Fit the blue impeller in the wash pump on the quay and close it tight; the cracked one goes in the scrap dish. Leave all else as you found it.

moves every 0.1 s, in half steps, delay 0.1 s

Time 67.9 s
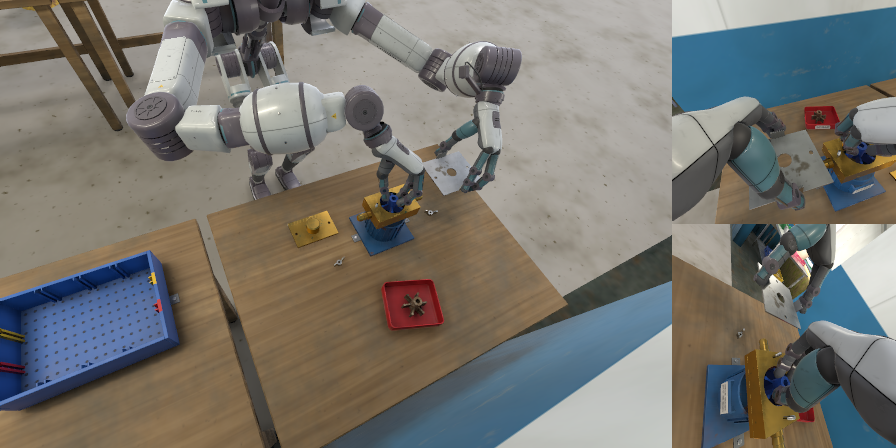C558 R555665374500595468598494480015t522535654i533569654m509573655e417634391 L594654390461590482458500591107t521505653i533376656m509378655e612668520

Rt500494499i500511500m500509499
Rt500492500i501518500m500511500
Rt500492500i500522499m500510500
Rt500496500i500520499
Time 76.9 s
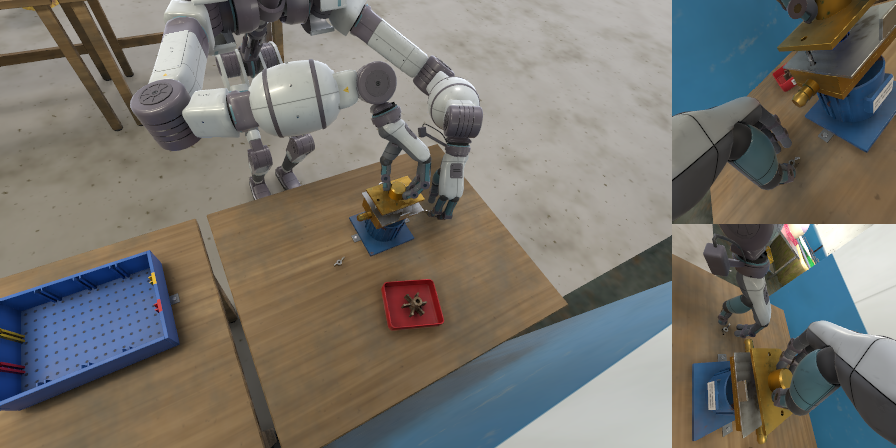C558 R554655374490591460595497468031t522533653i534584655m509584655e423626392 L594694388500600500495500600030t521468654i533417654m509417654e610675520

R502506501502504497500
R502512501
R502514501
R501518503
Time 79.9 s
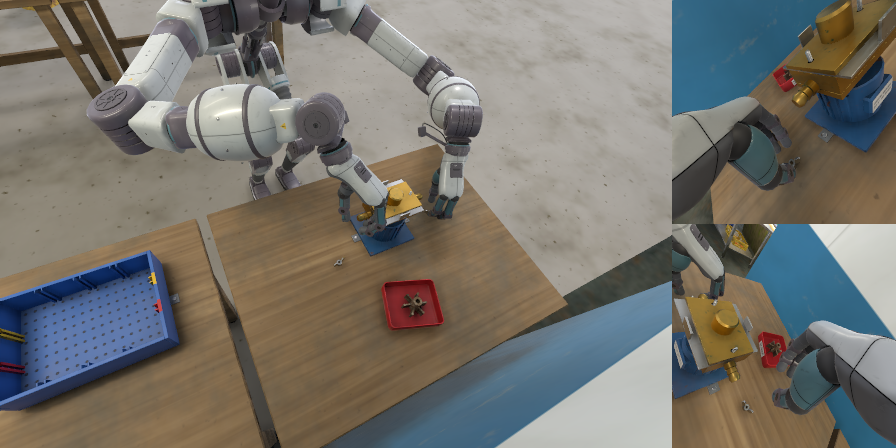C558 R525660346494598484584496446030t522532653i533583654m509583654e396635392 L594693388500600500495500600030t521468654i533417654m509417654e610675520

R487608484516518494500
R496608492514516493500 L502500501
R499598497512514493500e491546506
R497584498509512494500e494534506
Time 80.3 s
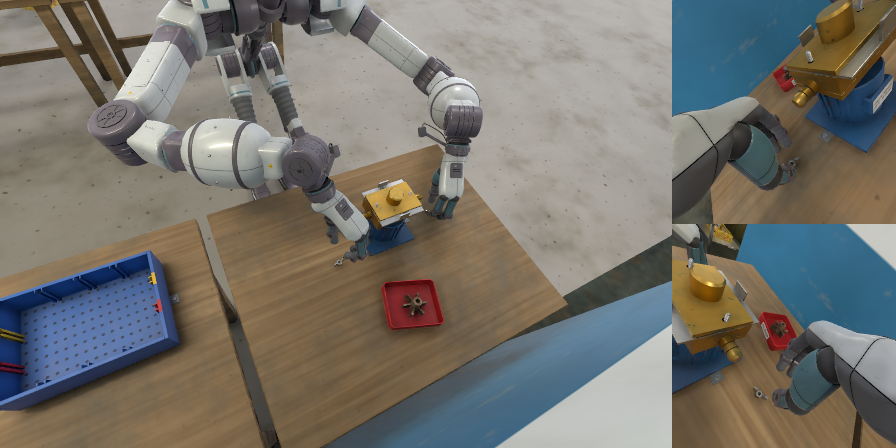C558 R522682343498600496577499436031t522532653i534583654m509584654e393646393 L594693388500600500495500600030t521468654i533417654m509417654e610675520

R498556499507508497500
R500536500504504498500
R502516501
hold
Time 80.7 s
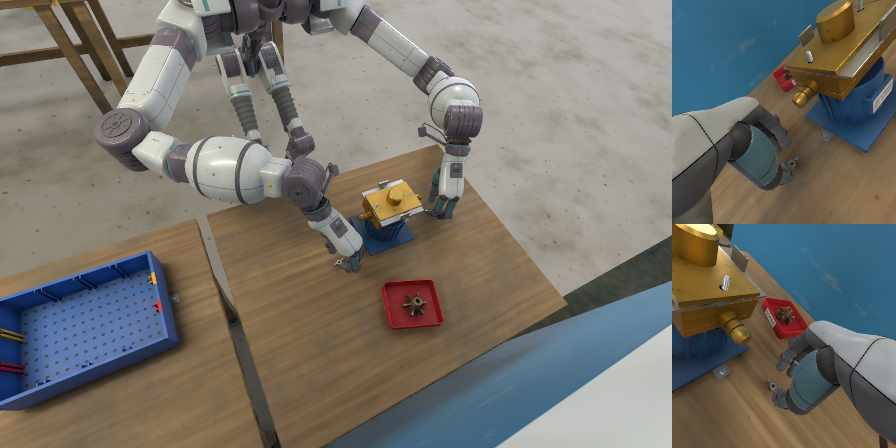C558 R522693343500600500574500433031t522532653i534583654m509584654e392650394 L594693388500600500495500600030t521468654i533417654m509417654e610675520

hold
R501508498500506500500 L500508500500508500500
R504520498500512500500 L503520499500516500500
R504532498500514500500 L504532498500516500500
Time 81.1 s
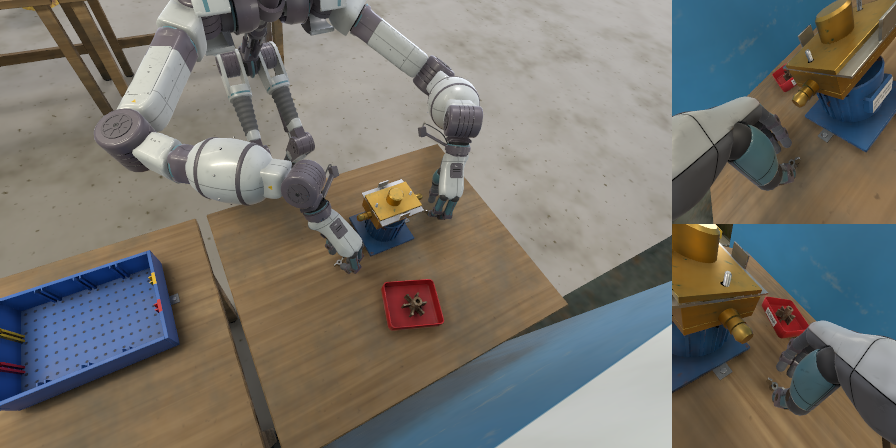C558 R522693343500600500573500432031t522532653i534583654m509584654e393650394 L594694388500600500497500600030t521468654i533417654m509417654e610675520

R503534499500512500500 L504534498500512500500
R500530500 L500530500
R500524500 L499524502
R500514500 L499514502
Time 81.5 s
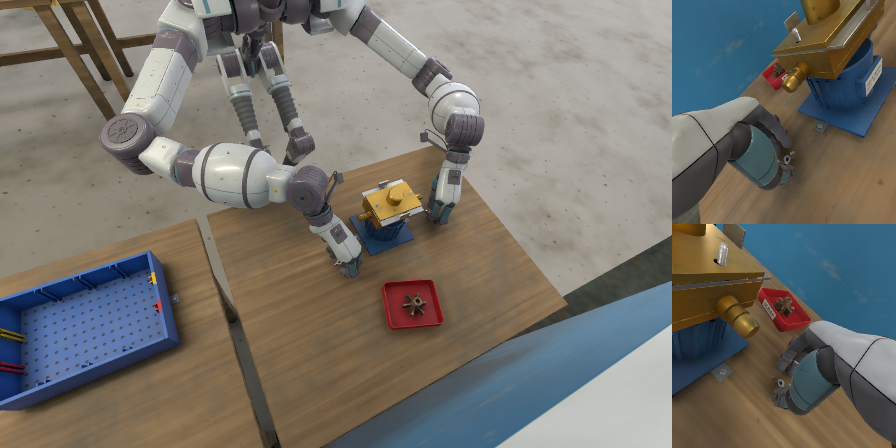C558 R522700343500600500567500426031t522532653i534583654m509584654e394654394 L595701388500600500506500600030t521468654i533417654m509417654e609678522

hold
hold
Rt500502500i500497500m500497500 Lt500496500i500503500m500503500
Rt500504500i500495500m500495500 L501508498t500495500i500504500m500504500
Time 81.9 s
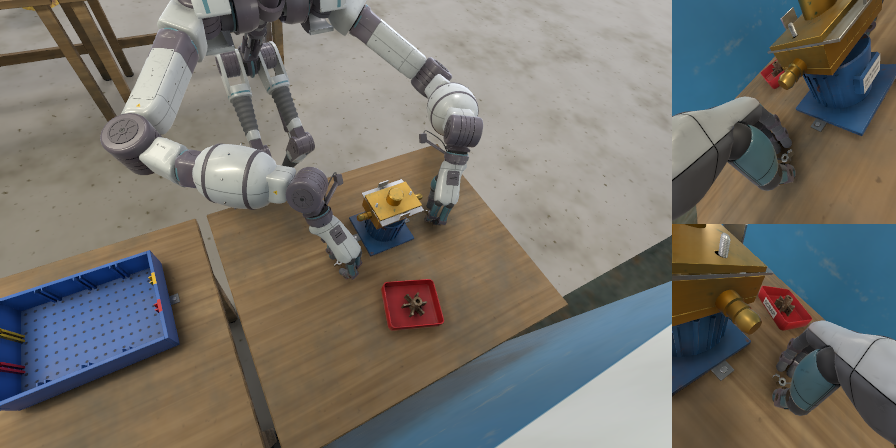C558 R522701343500600500567500426029t521533653i534583654m509583654e394654394 L595701388500600500506500600029t521467653i533418654m509417654e609678521

Li500504500m500504500
Rt500504500i500495500m500495500 Lt500494499i500504500m500504500
Rt500504500i500495500m500495500 Lt500494499i500504500m500504500
Rt500505500i500495500m500495500 Li500504500m500504500
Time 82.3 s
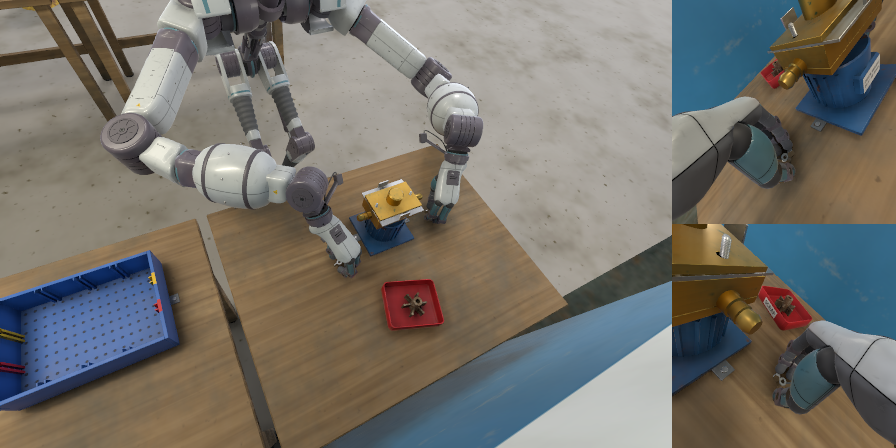C558 R522701343500600500567500426023t521534653i534577655m509577654e394654394 L595701388500600500506500600021t521464653i533422654m509422654e609678521

Rt500506500i500495500m500495500 Lt500495500i500505500m500504500
Rt500506500i500495500m500495500 Li500505500m500504500
Rt500507500i500495500m500495500 Lt500495500i500505500m500504500
Rt500508499i500495500m500495500 Lt500493499i500505500m500504500
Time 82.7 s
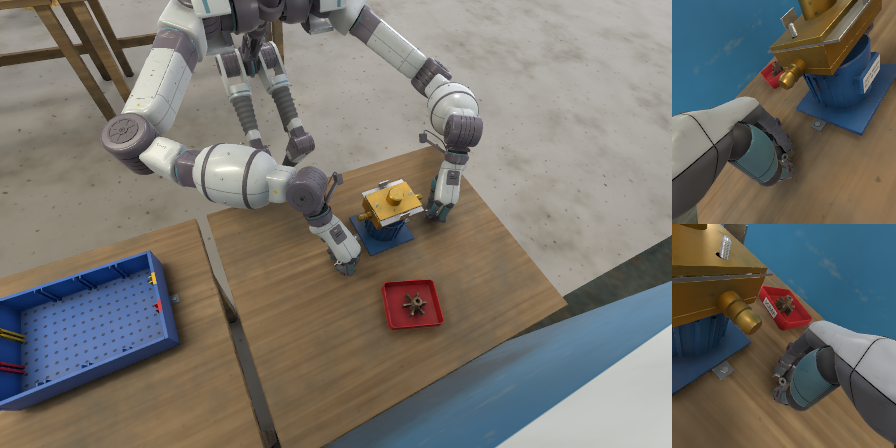C558 R522700343500600500567500426013t521537654i534571655m509571654e394654394 L595701388500600500506500600013t521461654i534428655m509427654e609678521

Rt500509499i500495500m500495500 Lt501493499i500505500m500504500
Rt500506499i500496500m500496500 Lt501493499i500505500m500505500
Rt501511497i499497498m499497498 Lt501497500i500501500m500500499
Rt502518494i498494497m499494496 Lt501490497i499504498m500503498
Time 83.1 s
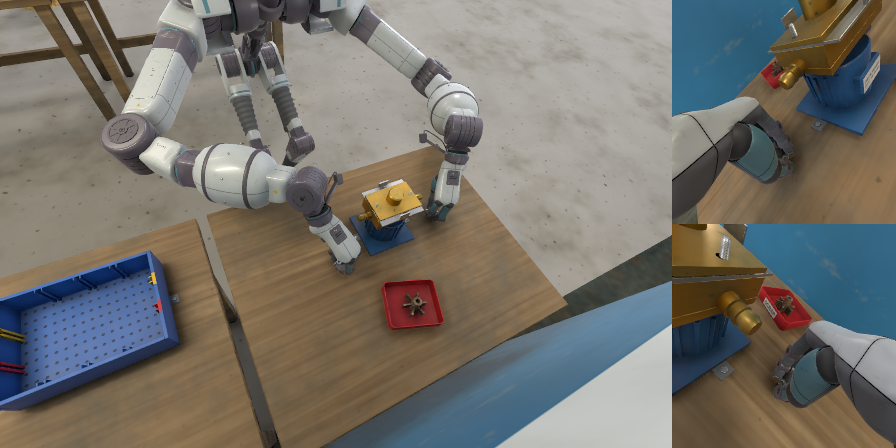C558 R522700343500600500567500426006t521540654i534567655m509567655e394654394 L595701388500600500506500600007t521459654i534433655m509431655e609678521

Rt503525492i497491496m499491495 Lt502482494i498507497m499506497
Rt503523492 Lt503477492i498509496m499509496
Ri498488495 Li498509496
Li498510496m499510495
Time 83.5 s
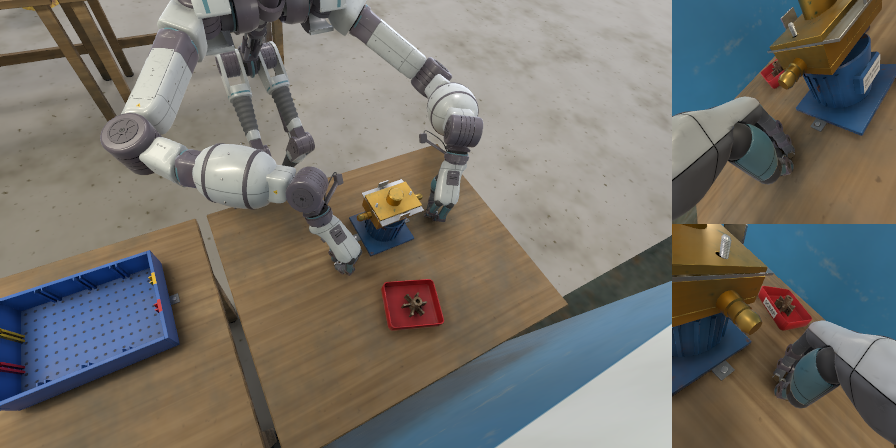C558 R522701343500600500567500426004t521543653i534568655m509566654e394654394 L595701388500600500506500600004t521456653i534434654m509431654e609678521

Lt502479493
hold
hold
R501500498 L499498497
R501488498 L499488497
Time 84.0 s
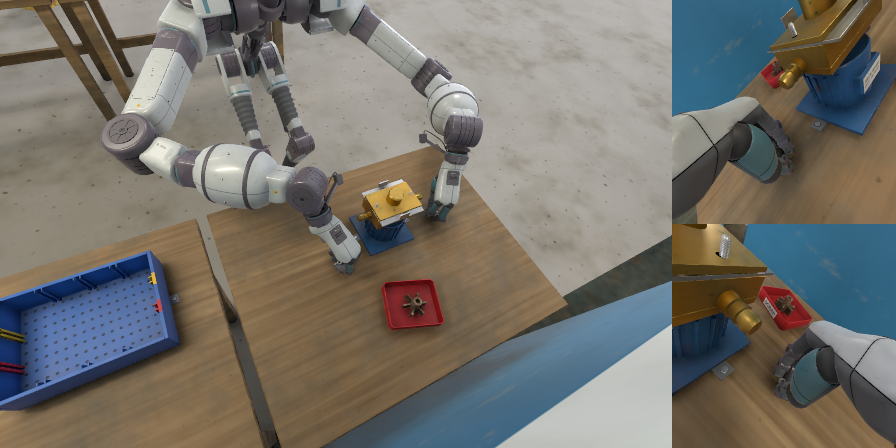C558 R522701343500600500567500426004t521543653i535567654m510567654e394654394 L595701388500600500506500600004t521456653i534434654m508431654e609678521

R501466498e501478496 L501468498t502482494i498508497m500509496
R500444500500498500500t503519494i497490497 L502446501t501485496i498506498m500507497e509474494
R499420502t502516495i497492497m499493496 L501422503500498500500e511462488
R499406502500496500500 L499406502500496500500
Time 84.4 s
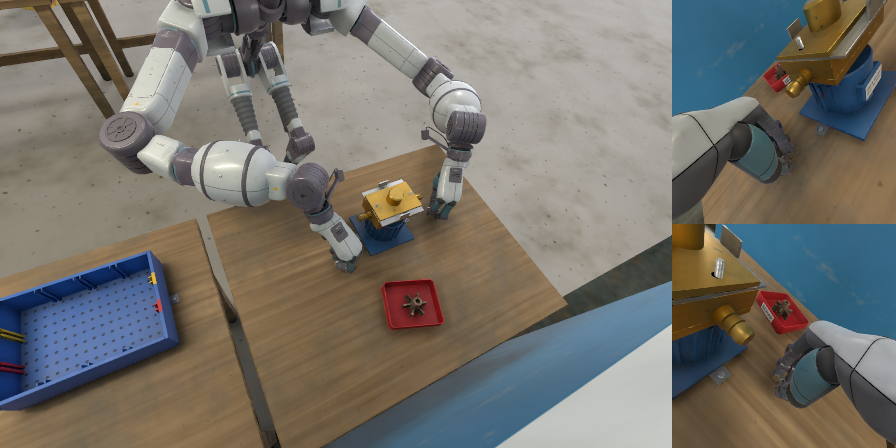C558 R523695343500600500568500426004t521543653i535567655m510567654e394650394 L595696387500600500506500600004t521456653i534433654m509431654e610675520

R500394500500496500500m499493497 L498398499500494500500t501485495i499508497
R502392501500496500500e512450493 L498394499
R504390508500496500500e513448494 L494392498500496500500
R514396519500496500500e521448494 L485396497500494500500
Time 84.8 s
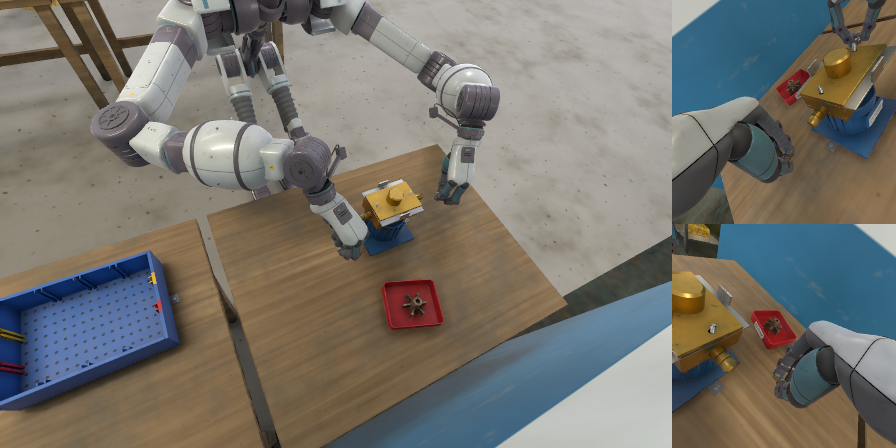C558 R523672343501600500570499428004t521543653i534568655m509567654e396639392 L595673387500600500502500600004t521456653i534433655m509430654e611664514

R532418543502496501500 L458414487500494500500
R551446565502494501500 L431440478500494500500
R562476577i498490496 L410472469500494500500t501484495m499508496
R563496578500496500500i498491497e545492497 L407494467t501485495e474492449
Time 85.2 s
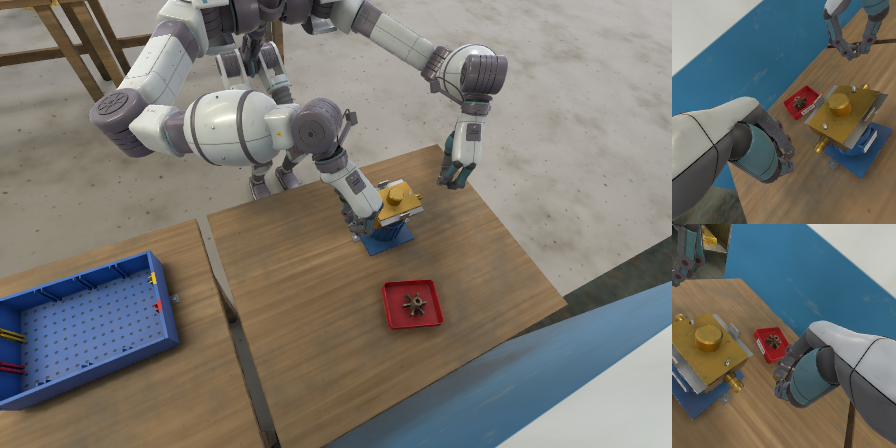C558 R530657353500600500572500431004t521543653i534568655m509567654e403633391 L585657385500600499498501600004t521456653i534433654m509430654e608658505

R557506569m499492496 L417506469501496498500t502483494m500509496
R548508554500498500500t503519494i498489496 L433506477t502481494i497509497m500510496
R537510534500498500500t503521493i497488495m499491495 L453510483t501483494i498508497m499509496
R525510517t502515495i498491496m499493496 L472508488499500502500t501484495i498507497m499508496
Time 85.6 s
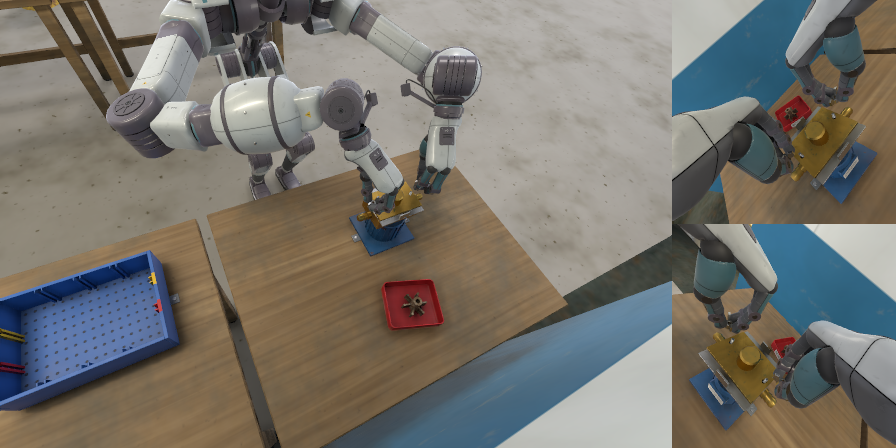C558 R540657365500600500573500432004t521543653i534568655m509567654e409633391 L570657379501600500495500600004t521456653i534433655m509431654e605658498

R513506506 L487506494t501485495
Rm499494497
Rt503516495
hold
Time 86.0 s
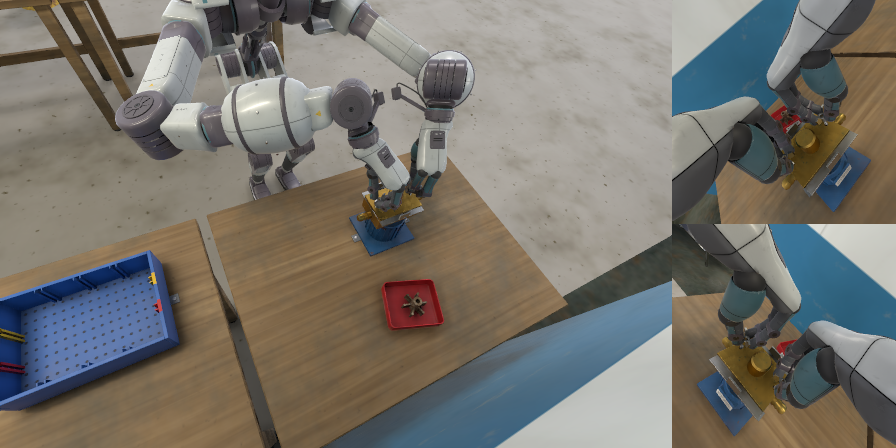C558 R543658367500600500573500432004t521542653i534567654m509566654e412634391 L566658378500600500495500600004t521457653i533434654m509431654e603659496

L500502500
R500504500 L502504501
R499506502 L502508501
R497508501 L502508501
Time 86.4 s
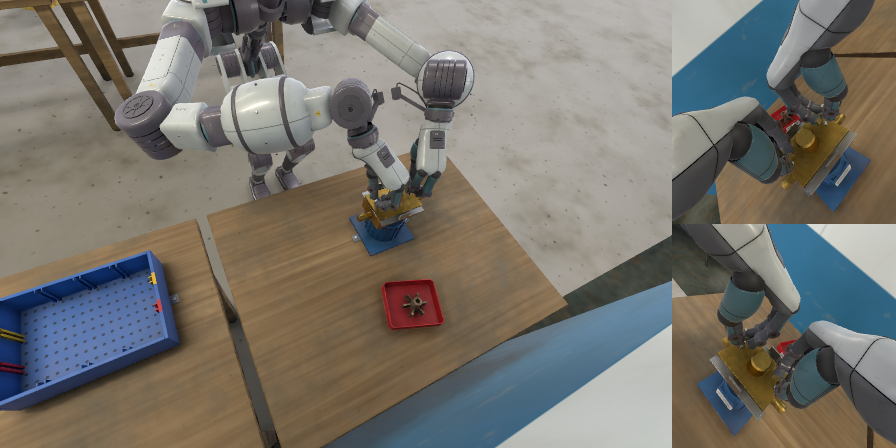C558 R543658367500600500573500432004t521542653i534567654m509566654e412634391 L566659378500600500495500600004t521457653i533434654m509431654e603659496

R498508499 L500508500
R500510500 L500510500
R500512500 L500512500
R500514500 L502514501
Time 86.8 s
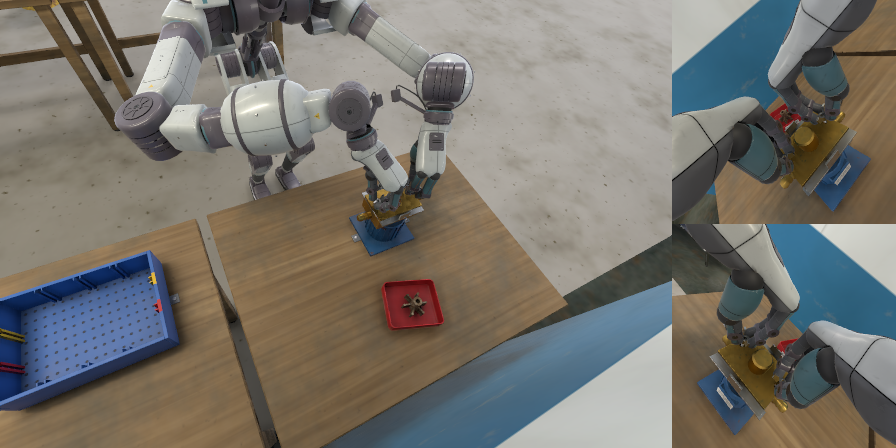C558 R543660367500600500573500432004t521542653i534567654m509566654e412635391 L566661378500600500495500600004t521457653i533434654m509431654e603660497

R500514500 L500512500
L500508500
hold
Rt502518495i497490497m499492497 L502502501
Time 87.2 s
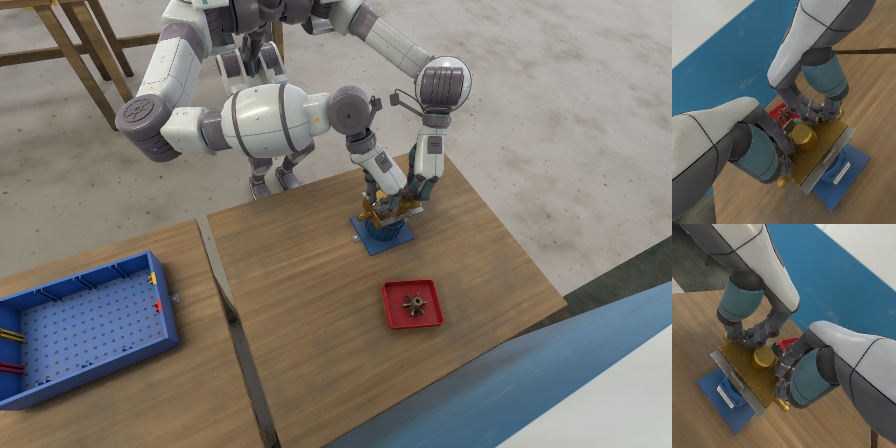C558 R543662367500600500573500432004t521543653i534567655m509567654e411636391 L566663378500600500495500600004t521456653i534433654m509431654e603661498

Rt503520494i497489496m499491496 Lt501484495
Rt502516496i498491497m499493497 Lt501487496i499506498m499507497
Rt501505499i500497499m500498499 Lt500496499i500502499m500502499
Rt500499500i500500499m500500499 Lt500501500i499500500m501500500
Ri500501500m500501500 Li500499500m500499500
Rt500499500 Lt500501500
Ri500501500m500501500 Lt500501500i500499500m499499500
Rt500497499i500503499m500503499 Lt500503500i500497500m500497500
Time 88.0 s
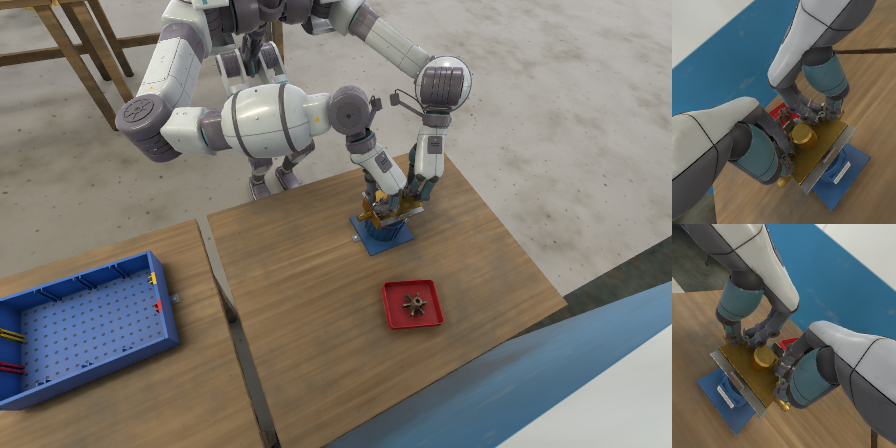C558 R543662367500600500573500432008t521540654i534569655m509568654e411636391 L566663378500600500495500600008t521459653i534431655m509429654e603661498

Rt501493499i500510499m500510499 Lt500507500i500491500m500493500
Rt501491500i500512500m500515500 Lt500508500i500485500m500490500
Rt500495500m500510501 Lt500504500i500490500m500493500
Rt500499500i500503500m500503501 Li500496500
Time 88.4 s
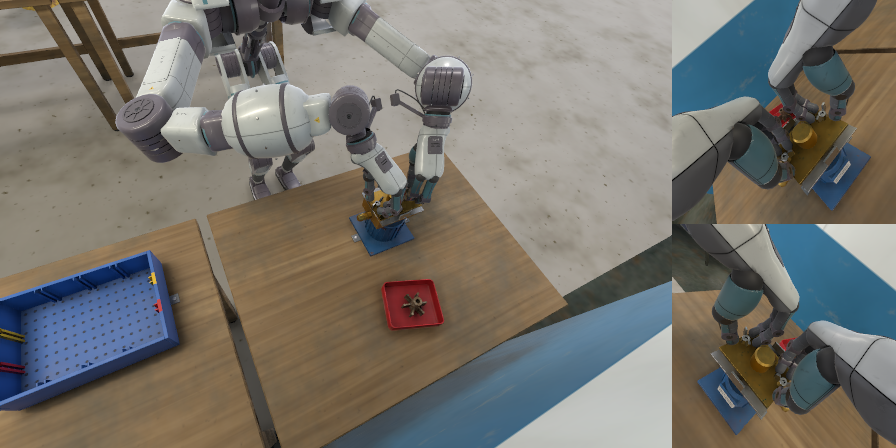C558 R543663367500600500573500432028t521533653i534581654m509582654e411636391 L567663378500600500495500600027t521466653i534418655m509419654e603661498

Rt500502500
R500498500 Li500501500
R500490500 L500490500
R498478499e496482499 L502476501
R488464497495500497500 L512462508494500498500
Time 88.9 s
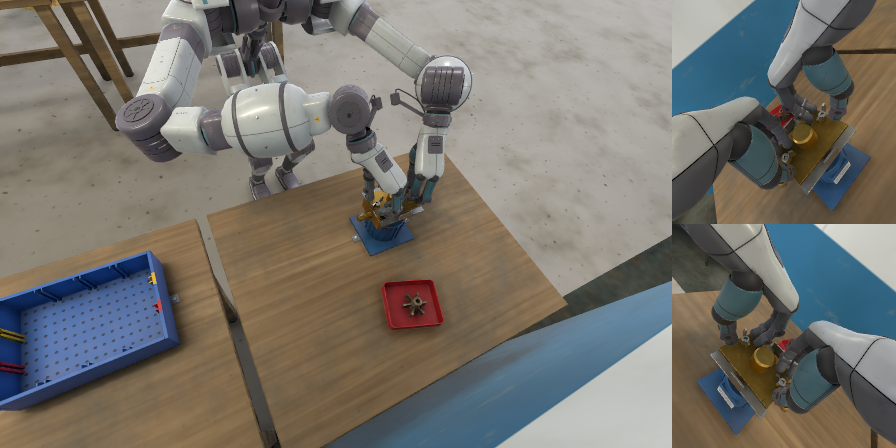C558 R543661367500600500574500432026t521534653i534581654m509581654e412635391 L567661378500600500495500600027t521466653i534419655m509419654e603660497

R472454491489500491500 L525454517487500498500
R452458485484500485500 L544458527478500497500e532502557
R439470479480502480500 L554470534471500497500e537514578
R446484481482502483500 L551484529475498498500
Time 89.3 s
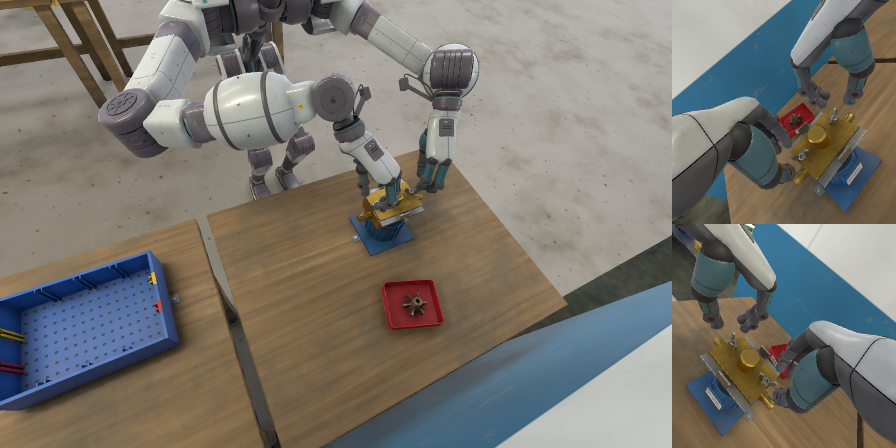C558 R535653364510599490572486433026t521534653i534581654m509581654e399634392 L574653382502599486496514599027t521466653i534419655m509418654e609660507

R466492487488500489500 L534492520484498499500
R486498493494500494500 L517498507493500500500
hold
R500500500500500500500
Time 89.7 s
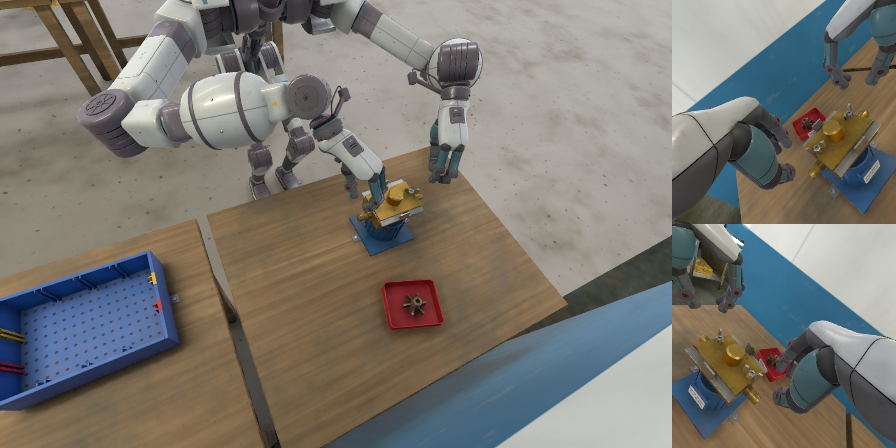C558 R531651362515598484571478433026t521534653i534581654m509581654e392636393 L579652384502598478495522597027t521466653i534419655m509419654e611663513

hold
hold
hold
Lt506497500i500494501m500499500
Lt534484497i502473501m500484505
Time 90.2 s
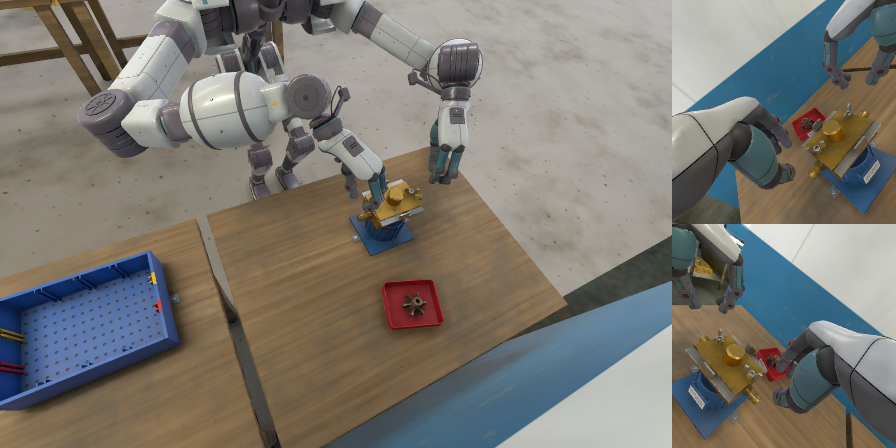C558 R531651362515598484571478433026t521534653i534581654m509581654e392636393 L579652384502598478495522597027t521466653i534419655m509418654e611663513

Lt557461482i504434488m500453506
Lt555441462i503422472m498422490
Lt525432449i501444471m497416468
Lt494444455i499475481m497445469
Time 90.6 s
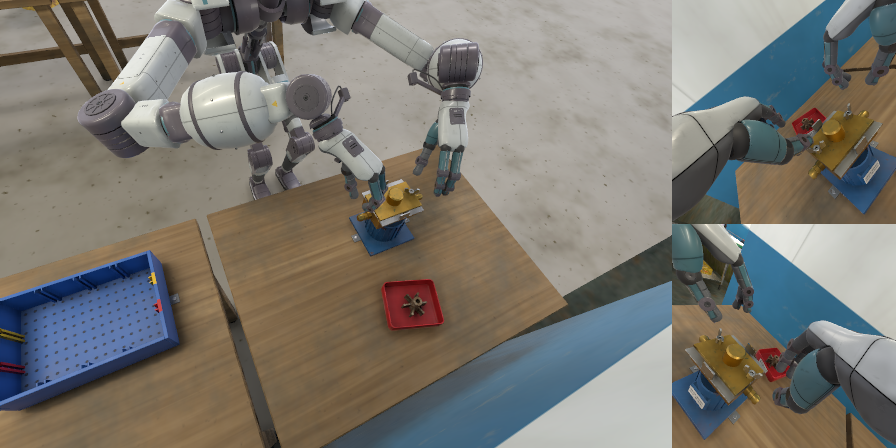C558 R531651362515598484571478433026t521534653i534581654m509581654e392636393 L579652384502598478495522597050t587417627i538342638m508351654e611663513

Lt484468475i500490491
Lt490490494i498500500m499496496
Lt497508507i492527521m499527519
Lt493526515i488567534m499585523
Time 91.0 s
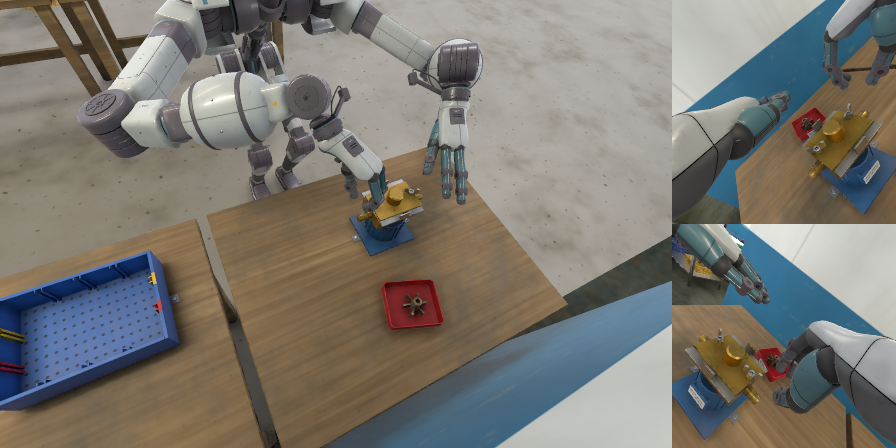C558 R531651362515598484571478433026t521534653i534581654m509581654e392636393 L579652384502598478495522597032t576375594i536330627m506315631e611663513

Lt480543513i492597524m501620483
Lt465553501i497578507m503594447
Lt467542493i500541497m501541449
Lt478526493i500510498m501508477
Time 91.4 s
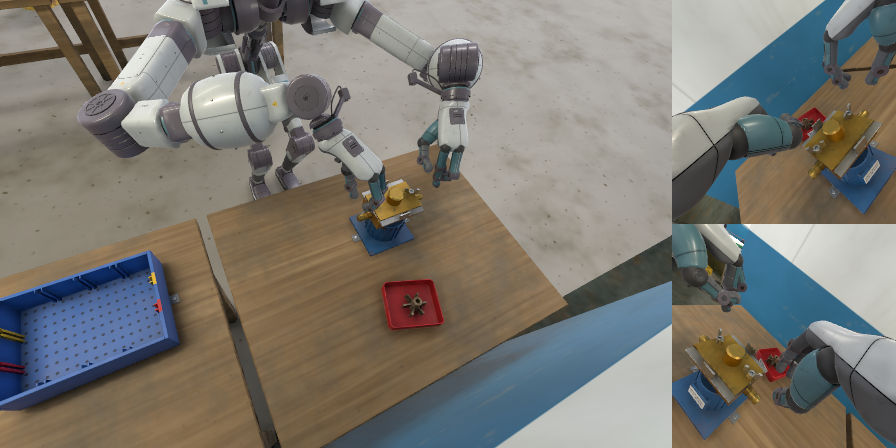C558 R531651362515598484571478433026t521534653i534581654m509581654e392636393 L579652384502598478495522598000t548425607i525431656m507443610e611663513

Lt489510495i500504499m501502492
Lt494503495i501504499m501500494
Rt505502500i500506501m500501500 Lt498502498
Rt534516497i502529501m500515504 Lt498502498i500503499
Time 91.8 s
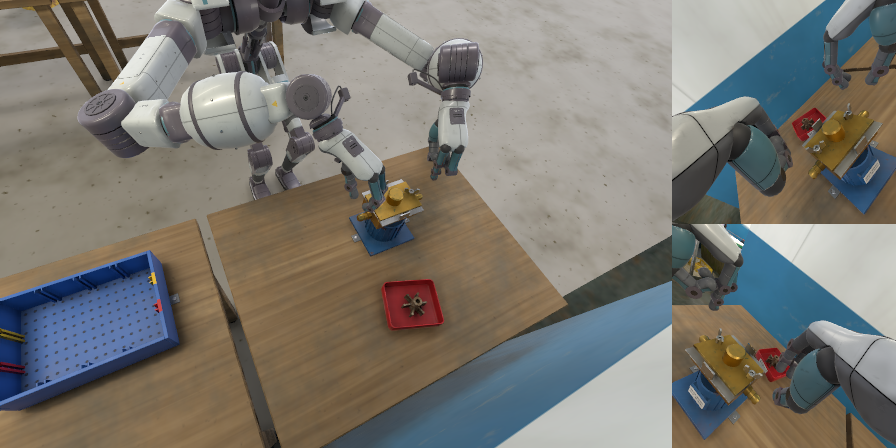C558 R531651362515598484571478433026t521535653i534581654m509581654e392636393 L579652384502598478495522597000t533444603i525436655m509446594e611663513

Rt557539482i503563490m500556503 Lt498501498i500504499
Rt555560462i503574475m498578491 Lt498500498
Rt525568449i501557471m497581471 Li500502499
Rt496556454i500532476m497548474 Lt499499499
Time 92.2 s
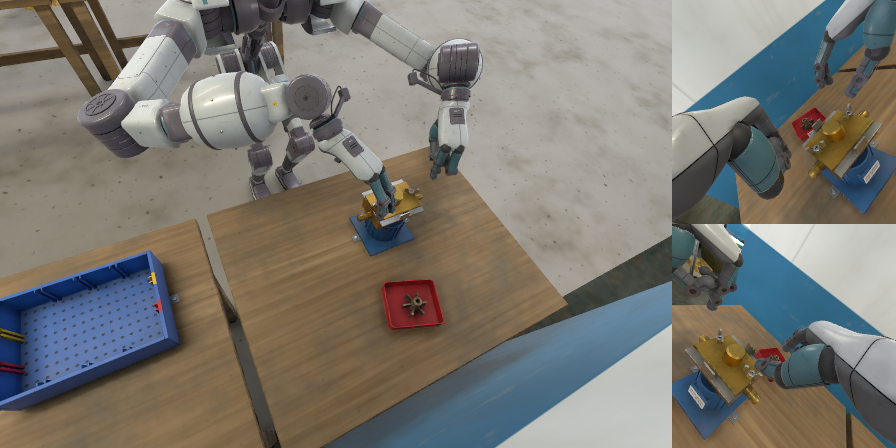C558 R531651362515598484571478433049t587583627i538655639m509651653e392636393 L579652384502598478495522598000t530446601i526439654m509445593e611663513

Rt488530474i500514487
Rt491509494i498501500m499502497 Li500499500
Rt498491509i492472523m499474516
Rt492474516i487432536m499417520
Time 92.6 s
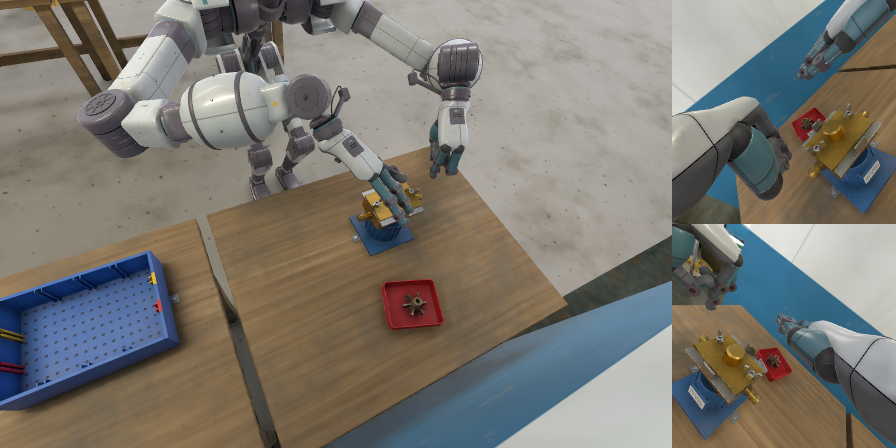C558 R531651362515598484571478433033t578624593i536673625m506681634e392636393 L579652384502598478495522597000t530446600i526441653m509445593e611663513

Rt478458514i491404526m501383480
Rt463449501i497423508m503408447
Rt463456492m502460449
Rt478474492i501485497m501492477
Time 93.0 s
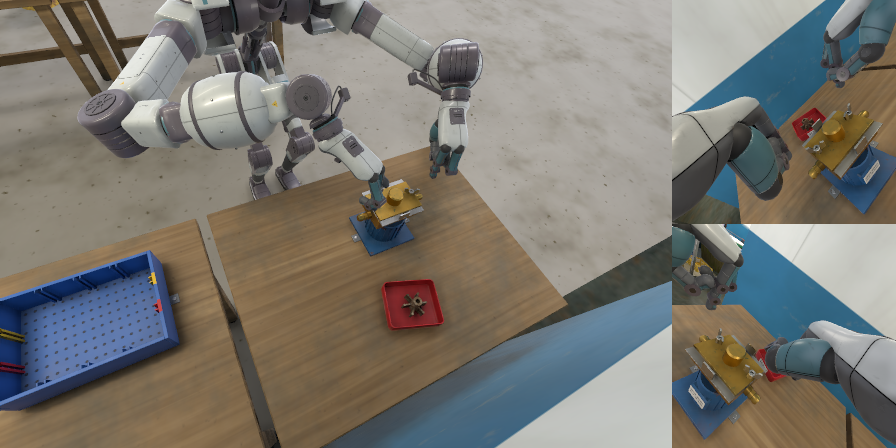C558 R531651362515598484571478433000t555583609i525579658m507562621e392636393 L579652384502598478495522597000t530446600i526441653m509445593e611663513

Rt489489496i500495499m501498492
Rt496498497m500500494
R503502502t498498498i500497499 L496502499
R511506509t498499498i501496499 L487506498
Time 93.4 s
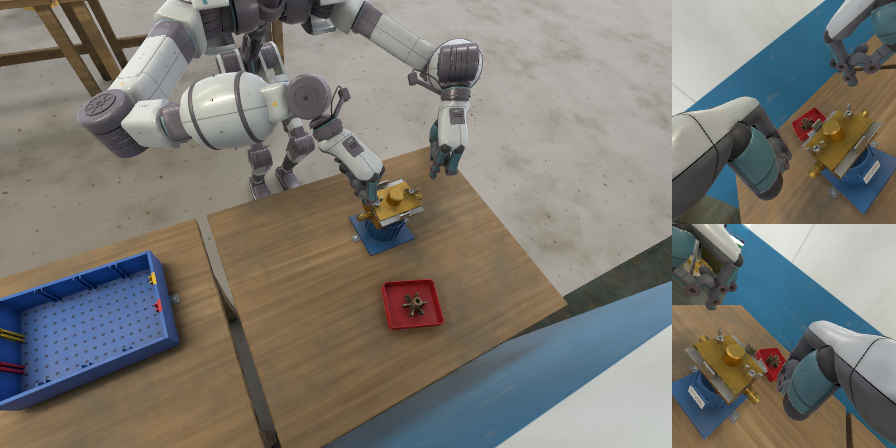C558 R531651362515598484571478433000t531556601i525565655m508554594e392636393 L579652384502598478495522597000t530446600i526441653m509445593e611663513

R523514523t499499499i501495499 L471514497
R537520539 L453522495
R540532541 L450534496
R531546533e526516498 L464546496
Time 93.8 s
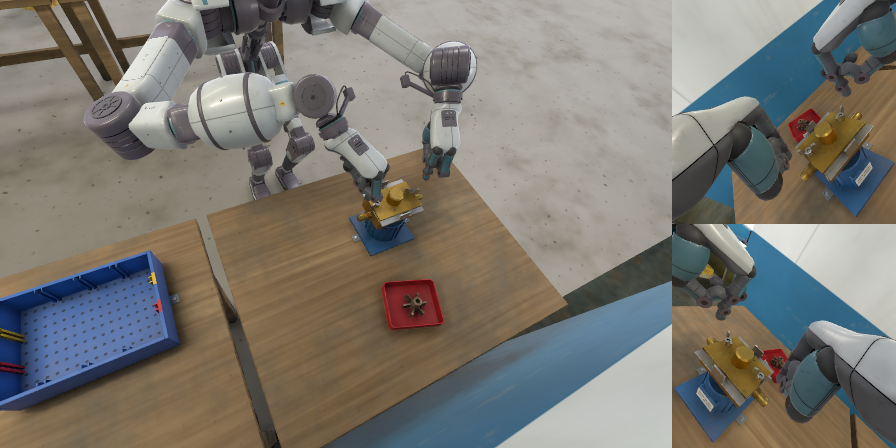C558 R536654368515598484571478433000t530555600i526560654m508554593e398638392 L572655384502598478495522598000t530446600i526441653m509445593e609666511

R517550518e507518500 L482548498
R507540507 L493540500
R508524503 L504522498
R517508507 L518508491
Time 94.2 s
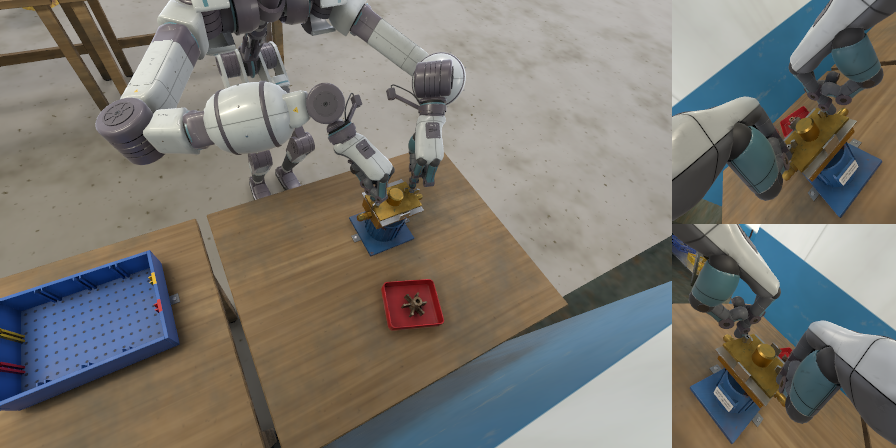C558 R539663371515598484571478433000t530555600i526560654m508554593e399641392 L568663383502598479495522598000t530446600i526441653m509445593e608669512

R527500506 L524500482
R531500497i500498499 L518500476
R525502483 L505500470
R520502470 L494500465
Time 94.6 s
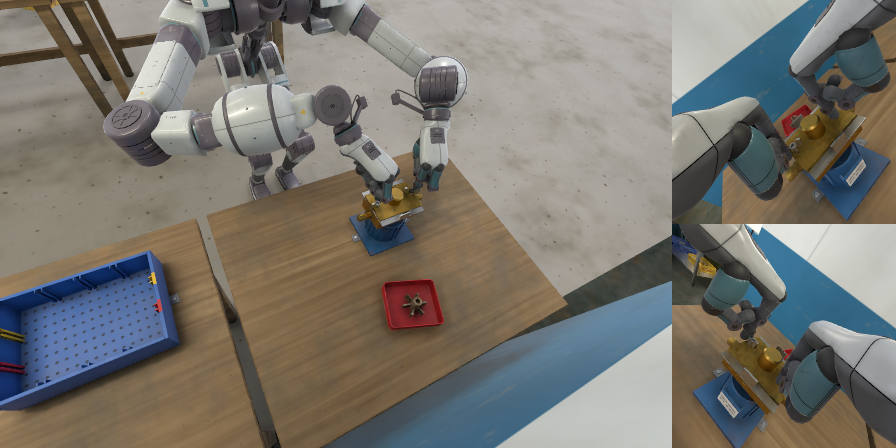C558 R544663371515598484571478433000t530555600i526556652m508554593e405641392 L572664380502598479495521598000t530447600i526442653m509445593e607669510

R510502463 L482500466i499497501
R498502460e496494499 L469502475
R483500467 L462502489e492498483
R469498475 L461500505
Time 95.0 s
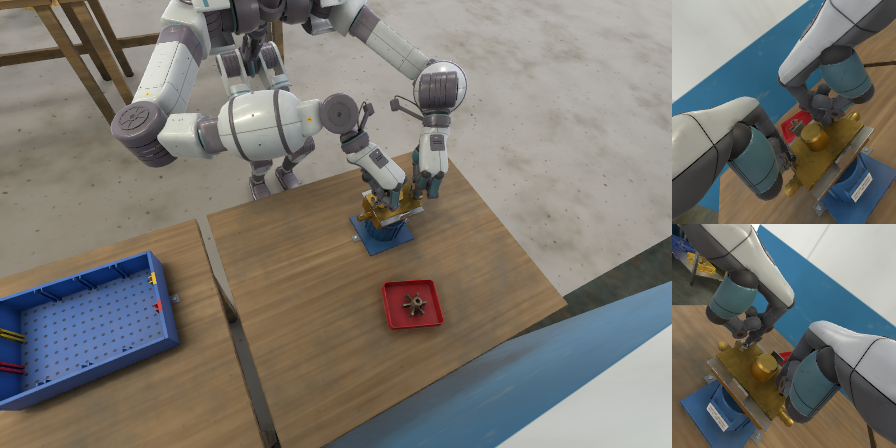C558 R546664365515598484571479433000t530555600i527555652m508554593e405641392 L568664374502598479495521598000t530446600i526439654m509445593e605669505

R462498489i499503501 L467498521
R459498504i499503501 L476498532i500501500
R465498520i499503501 L493500536i500502499
R477498531i500499500 L507500536i501504499
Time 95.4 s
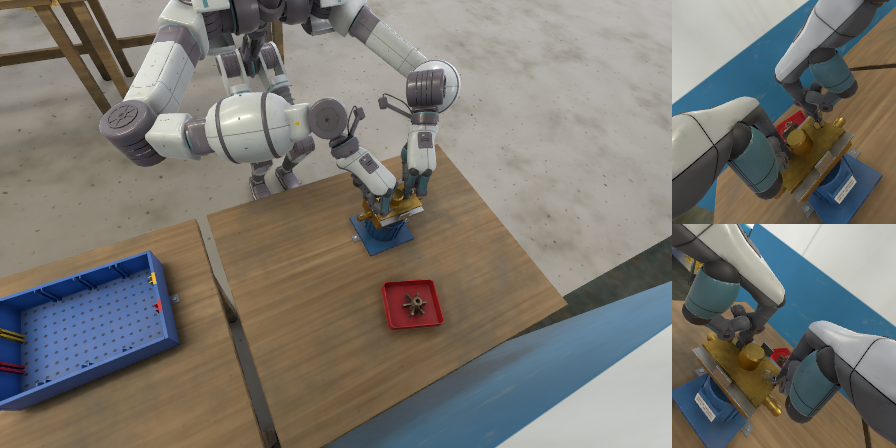C558 R539664363515598484571478433000t530555600i525562654m508554593e398641392 L563664378502598478495522597000t530445600i525436655m509445593e606670507

R493500536 L522500532500500500500i500503499
R509502537 L534498520i500502499
R524502533i501494498e521494497 L542498506i500504499
R537502524i501497498 L541500489i501504499
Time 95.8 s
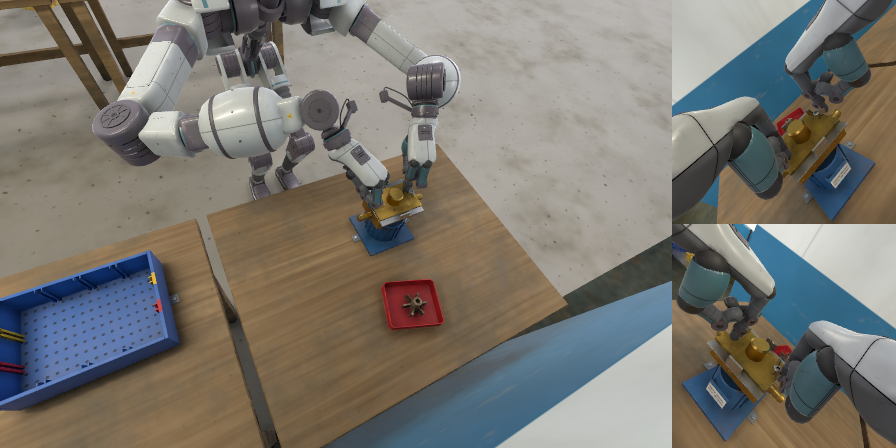C558 R537663369515597484571478433000t530555600i525563655m508554593e397642392 L565664383503598478495522597000t530445600i525438654m509445593e608670512

R542500509i501496498 L533500476i500503499
R539504492 L520502466
R529504474 L504502462
R519502464i500500501 L488502463i500499500
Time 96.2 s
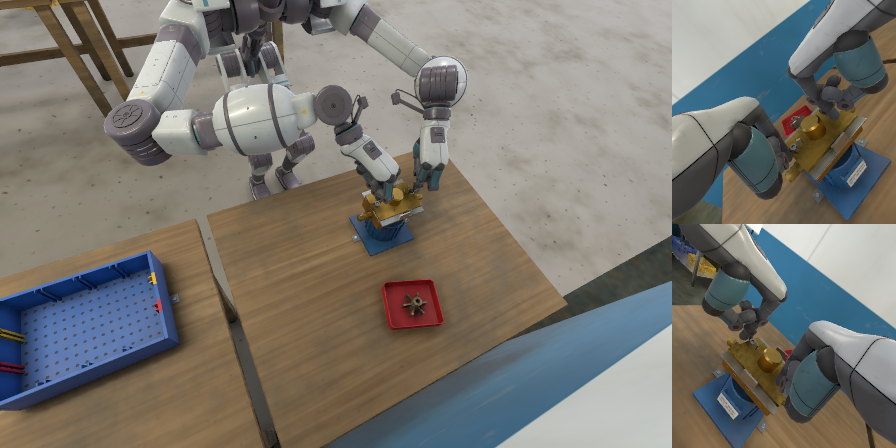C558 R545663371515598484571478433000t530555600i527554651m508554593e405641392 L572664379502598478495522597000t530445600i527446652m509445593e607669509

R503500463i500499500 L476502472
R487500465i500497499 L463500483i499498501
R473500472e473496501 L458500498i500499501e493498488
R462500482 L460498514
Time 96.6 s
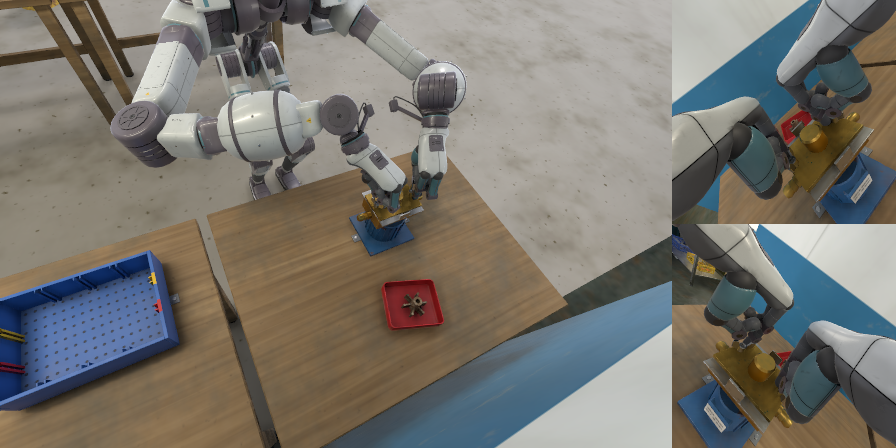C558 R546664364515598484572478434000t530555600i527554652m508554593e404641392 L568664374502598478495522597000t530445600i526441653m509445593e605669505

R458498498i500497498 L470498528i500499500
R462498513 L485500538
R472498527i501496498 L502500537
R487500537 L518500534
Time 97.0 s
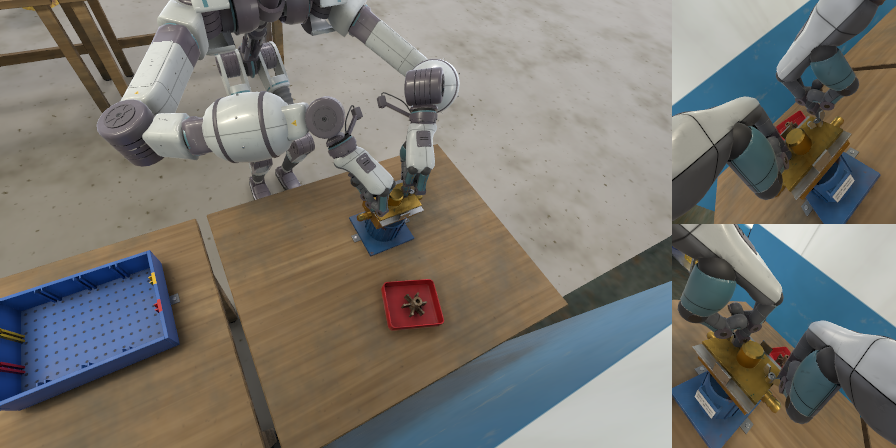C558 R539664363515598484571478433000t530555600i527555651m508554593e398641392 L563664378503598478495522597000t530445600i526439654m509445593e606670507

R503500538 L531498523
R518502534i501495498 L538500511
R531500525e529492495 L539500495
R537502513 L537500481i499499500
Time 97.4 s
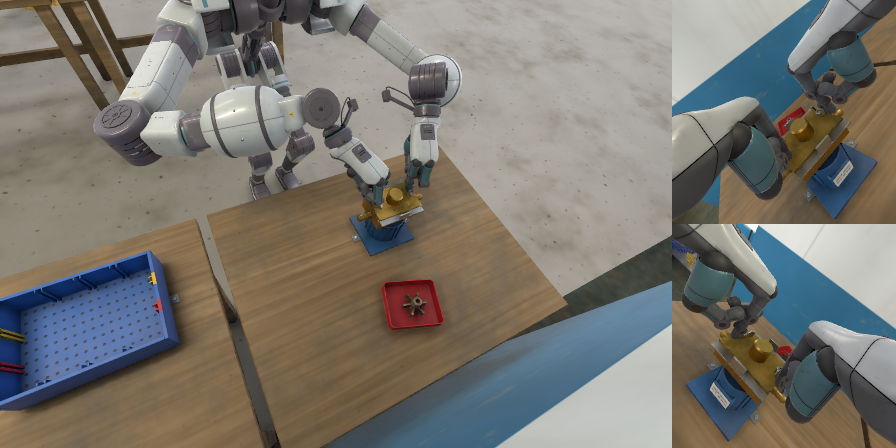C558 R539663371515597484571478433000t530555600i528551650m508554593e399642392 L568664383503598478495522597000t530446600i526441653m509445593e608670513

R538500497i500498499 L523500469
R532500481 L508500462
R521500468 L492502461i499497501
R507502461 L479500467e487492472
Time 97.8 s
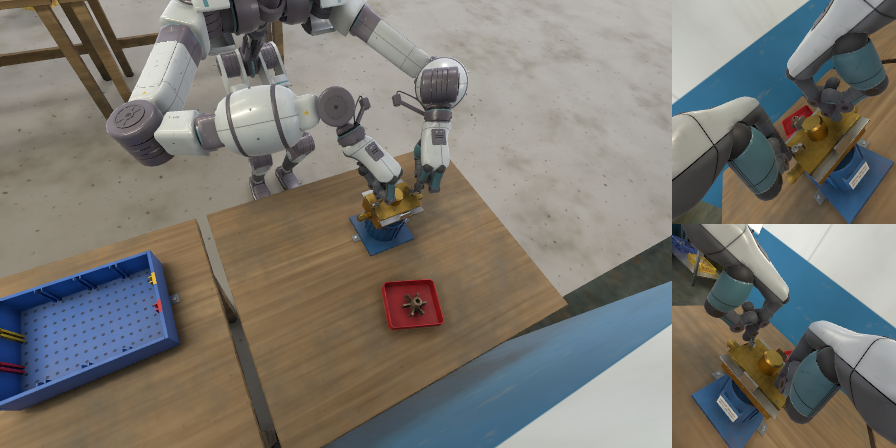C558 R546663370515598484571478433000t530554600i528549649m508554593e406641392 L572664378502598478495522597000t530446600i526441653m509445593e607669508

R491502463 L467500481
R479500467i499501501 L461500493
R464500474 L463502509
R454502486 L465500520i500501500
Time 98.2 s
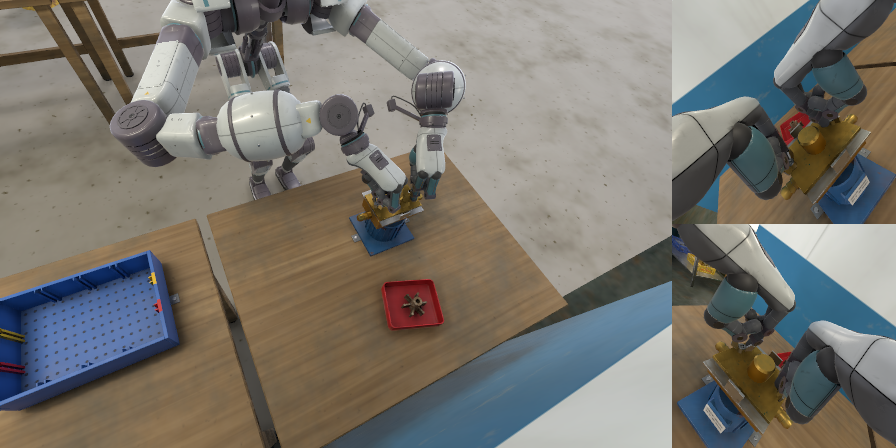C558 R546663364515598484571478434000t530554600i527554651m508554593e404641392 L567664375502598478495522597000t530445600i525438654m509445593e605669505

R455502506i501495498 L476500532i500502499
R466500523i501496498e465496503 L493498539i500504499
R481498536 L513500538i500503499
R498498539i500496498 L528500530i501507498
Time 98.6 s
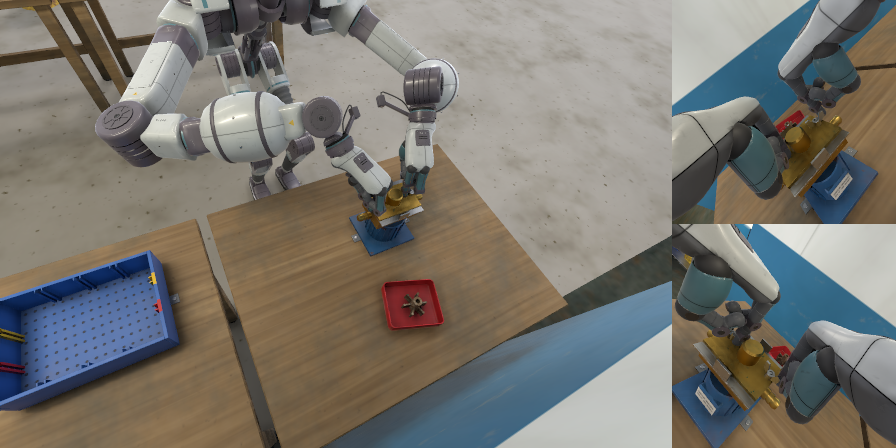C558 R538664364515598484571478433000t530554600i527555652m508554593e397642392 L562664379503598478495522597000t530445600i525436655m509445593e606670507

R513500535i500496498 L535500516
R526502529 L542498502
R535502516 L539500485
R539502502 L529500471
